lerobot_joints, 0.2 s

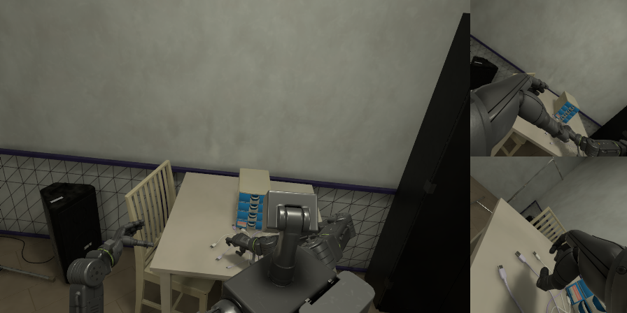R joints 44 76 -78 137 -11 -51 78, 456 -224 71, 48 -1 -87, 84 29 46, 19, tips 13 18 91, 14 62 92, 5 37 62, -8 34 55, -18 32 50. L joints 29 48 9 121 109 -66 58, 427 183 386, -19 -96 -18, -97 21 -8, 81, tips 13 10 103, 18 -89 104, 3 -90 105, -11 -90 102, -24 -88 86. Torso joints 628. Camera -283 530 1061, 64 -62 -46, -66 -74 8
{"right_j1.pos": 44.1, "right_j2.pos": 76.2, "right_j3.pos": -78.0, "right_j4.pos": 136.9, "right_j5.pos": -10.9, "right_j6.pos": -50.8, "right_j7.pos": 78.3, "right_grip.pos": 23, "right_thumb_x.pos": 13.4, "right_thumb_y.pos": 17.9, "right_thumb_z.pos": 90.9, "right_index_x.pos": 14.0, "right_index_y.pos": 61.5, "right_index_z.pos": 91.7, "right_middle_x.pos": 4.8, "right_middle_y.pos": 36.5, "right_middle_z.pos": 62.3, "right_ring_x.pos": -8.1, "right_ring_y.pos": 33.6, "right_ring_z.pos": 55.1, "right_little_x.pos": -18.0, "right_little_y.pos": 32.4, "right_little_z.pos": 50.2, "left_j1.pos": 28.7, "left_j2.pos": 47.6, "left_j3.pos": 9.1, "left_j4.pos": 121.4, "left_j5.pos": 108.7, "left_j6.pos": -65.8, "left_j7.pos": 57.9, "left_grip.pos": 100, "left_thumb_x.pos": 12.6, "left_thumb_y.pos": 10.3, "left_thumb_z.pos": 103.3, "left_index_x.pos": 17.7, "left_index_y.pos": -89.0, "left_index_z.pos": 104.3, "left_middle_x.pos": 3.3, "left_middle_y.pos": -89.5, "left_middle_z.pos": 105.2, "left_ring_x.pos": -10.6, "left_ring_y.pos": -90.1, "left_ring_z.pos": 102.1, "left_little_x.pos": -23.6, "left_little_y.pos": -87.9, "left_little_z.pos": 85.7, "t1.pos": 627.7}

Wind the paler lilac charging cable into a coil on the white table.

{"right_j1.pos": 43.9, "right_j2.pos": 74.6, "right_j3.pos": -77.4, "right_j4.pos": 136.9, "right_j5.pos": -7.5, "right_j6.pos": -53.7, "right_j7.pos": 80.7, "right_grip.pos": 23, "right_thumb_x.pos": 13.3, "right_thumb_y.pos": 17.9, "right_thumb_z.pos": 90.9, "right_index_x.pos": 13.7, "right_index_y.pos": 61.3, "right_index_z.pos": 92.2, "right_middle_x.pos": 4.8, "right_middle_y.pos": 36.5, "right_middle_z.pos": 62.4, "right_ring_x.pos": -7.9, "right_ring_y.pos": 33.6, "right_ring_z.pos": 54.6, "right_little_x.pos": -17.9, "right_little_y.pos": 32.3, "right_little_z.pos": 50.2, "left_j1.pos": 28.6, "left_j2.pos": 47.6, "left_j3.pos": 9.2, "left_j4.pos": 121.4, "left_j5.pos": 108.7, "left_j6.pos": -65.8, "left_j7.pos": 57.9, "left_grip.pos": 100, "left_thumb_x.pos": 12.6, "left_thumb_y.pos": 10.3, "left_thumb_z.pos": 103.3, "left_index_x.pos": 17.8, "left_index_y.pos": -89.0, "left_index_z.pos": 104.3, "left_middle_x.pos": 3.4, "left_middle_y.pos": -89.5, "left_middle_z.pos": 105.3, "left_ring_x.pos": -10.6, "left_ring_y.pos": -90.1, "left_ring_z.pos": 102.1, "left_little_x.pos": -23.6, "left_little_y.pos": -87.9, "left_little_z.pos": 85.8, "t1.pos": 627.7}
